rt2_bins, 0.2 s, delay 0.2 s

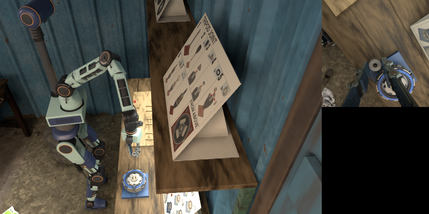R 395 -387 957, -1 0 -100, 91 -41 -1, 28. Base. Camera 434 -1378 2135, 9 75 -65, 99 -14 -2

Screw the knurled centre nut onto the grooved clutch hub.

0 125 95 130 128 128 144 225 128 128 128
